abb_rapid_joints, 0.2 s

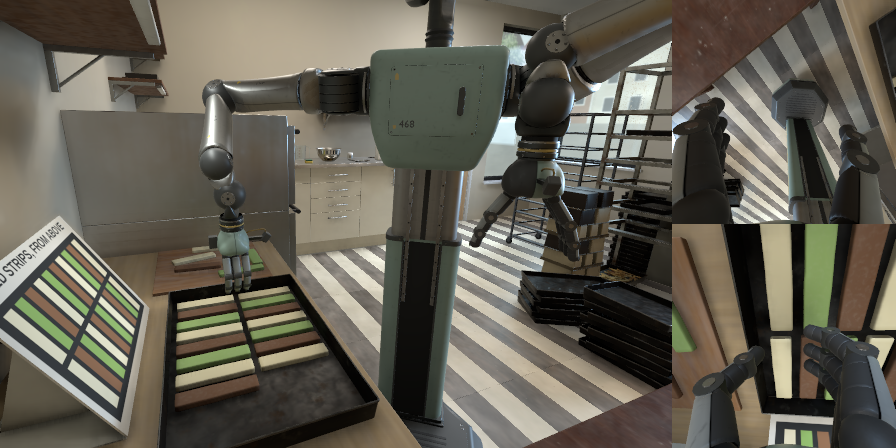R joints 79 93 -117 122 -60 -20 74, 254 -467 69, -6 -4 -100, 76 64 -8, 45, tips 0 -32 145, 23 31 146, 0 30 146, -23 31 146. L joints 126 38 -124 140 -63 10 -84, 360 174 276, 0 0 -100, 0 -100 0, 126, tips 0 76 145, 23 -74 147, 0 -74 147, -23 -74 147. Torso joints 837. Base. Camera 1014 14 472, -93 -25 -27, -27 96 2
T_ROB_R: MoveAbsJ [78.9,93.3,-117.3,121.8,-60.3,-19.6,73.8], vmax, fine, tool0;
T_ROB_R: g_MoveTo 44.9;
T_ROB_R: Set_thumb [0.0,-32.1,144.7];
T_ROB_R: Set_index [23.0,30.8,146.4];
T_ROB_R: Set_middle [0.0,30.5,146.3];
T_ROB_R: Set_ring [-23.0,30.9,146.3];
T_ROB_L: MoveAbsJ [126.1,38.0,-124.2,139.7,-62.5,10.5,-84.2], vmax, fine, tool0;
T_ROB_L: g_MoveTo 126.1;
T_ROB_L: Set_thumb [0.0,75.7,144.9];
T_ROB_L: Set_index [23.0,-74.0,146.6];
T_ROB_L: Set_middle [0.0,-74.0,146.6];
T_ROB_L: Set_ring [-23.0,-74.0,146.6];
Set_torso [836.7];
Set_base [0.0,0.0,0.0];

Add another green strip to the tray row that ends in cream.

T_ROB_R: MoveAbsJ [81.9,104.3,-122.5,123.5,-56.7,-20.2,63.0], vmax, fine, tool0;
T_ROB_R: g_MoveTo 44.8;
T_ROB_R: Set_thumb [0.0,-32.0,144.6];
T_ROB_R: Set_index [23.0,30.9,146.3];
T_ROB_R: Set_middle [0.0,30.3,146.2];
T_ROB_R: Set_ring [-23.0,30.2,146.2];
T_ROB_L: MoveAbsJ [126.1,37.9,-124.3,139.7,-62.4,10.5,-84.2], vmax, fine, tool0;
Set_base [0.1,0.0,0.0];
